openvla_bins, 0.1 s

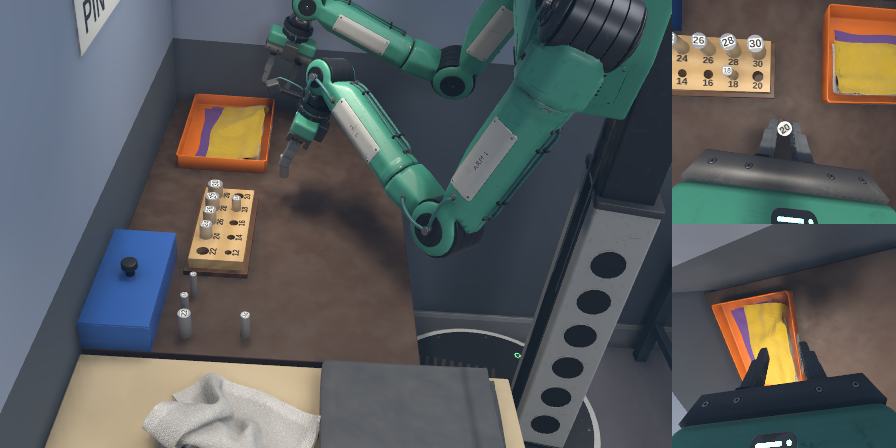R -141 -342 1735, -39 74 55, 92 31 24, 45. L -102 -136 1499, -44 68 59, 15 -59 79, 19. Base. Camera 899, 8 -80 -60

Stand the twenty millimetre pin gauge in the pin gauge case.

128 128 128 128 128 128 104 118 131 123 128 124 126 23 128 128 128
